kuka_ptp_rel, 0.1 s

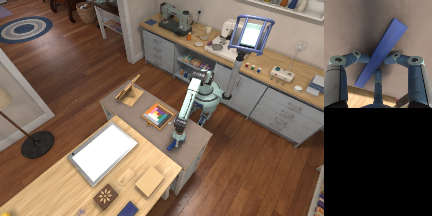R joints -15 36 79 -3 55 -69, 548 147 870, 1 0 -100, 7 100 0, 34, tips 0 -29 134, 19 12 133, -20 13 133. Torso joints 210. Base. Camera 1125 480 2126, -47 -41 -79, -66 76 0

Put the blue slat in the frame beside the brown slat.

PTP_REL {A1 -0.02, A2 -0.05, A3 -0.02, A4 -0.01, A5 0.07, A6 0.02}
GRIP(17.0)
SET_thumb({thumb_x 0.0, thumb_y 1.2, thumb_z -0.5})
SET_index({index_x -1.4, index_y -1.0, index_z -0.8})
SET_middle({middle_x 1.8, middle_y -0.6, middle_z -1.0})
